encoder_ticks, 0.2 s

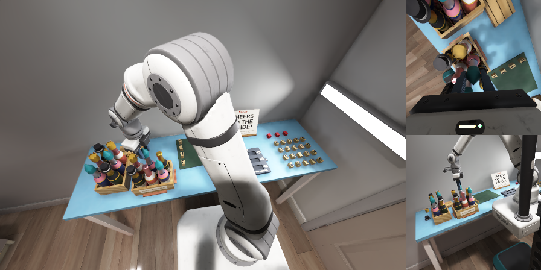R joints -45 22 109 0 48 -21, 408 345 224, 0 0 -100, 91 -42 0, 33. Torso joints 496. Base. Head -8 49. Camera 1 139 765, 65 -9 -75, -14 -99 0
1539,2300,3290,2047,2599,1814,33,496,0,0,2048,1957,2601

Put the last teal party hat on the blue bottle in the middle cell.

1539,2306,3293,2047,2590,1814,32,496,0,0,2048,1956,2601
